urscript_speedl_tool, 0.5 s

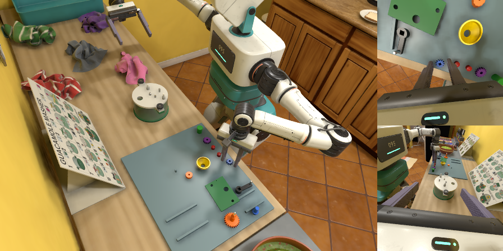R -199 651 1073, 49 43 -76, -84 0 -54, 128. L 209 868 587, 0 100 0, -87 0 49, 42. Base. Camera 893, 4 75 66, 100 -6 0

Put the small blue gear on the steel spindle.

speedl(in_tool([0.000, 0.000, 0.000, 0.00, 0.00, 0.00]), a=5) # right
rq_move(0) # right
speedl(in_tool([0.000, 0.002, -0.018, 0.00, 0.00, 0.00]), a=5) # left
rq_move(253) # left
set_base([0.000, 0.000, 0.000])
